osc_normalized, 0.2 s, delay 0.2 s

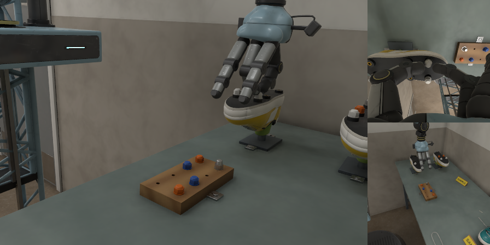R 593 295 956, 0 0 -100, -9 -100 0, 15, tips 0 -20 158, 30 121 160, 0 18 160, -30 121 160. Camera 819 -349 1083, -52 80 -30, 83 55 6

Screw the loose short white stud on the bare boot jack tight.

[0.003, 0.001, 0.000, -0.002, -0.008, 0.587, 0.81, 0.000, 0.000, 0.000, 0.000, 0.000, 0.000, 0.000, 0.000, 0.000, 0.000, 0.006, -0.008]
